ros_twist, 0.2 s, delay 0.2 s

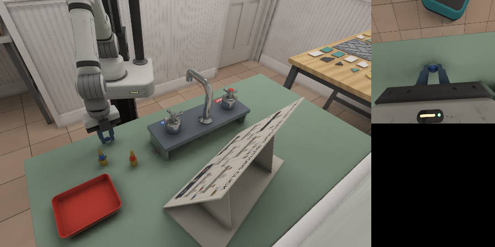R 548 31 846, 0 0 -100, -42 91 0, 23. Camera 1096 201 1414, -72 15 -68, 16 99 5

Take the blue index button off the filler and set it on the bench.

twist: {linear: {x: 0.000, y: 0.003, z: -0.001}, angular: {x: 0.00, y: 0.00, z: 0.00}}
gripper: {position: 0.000}
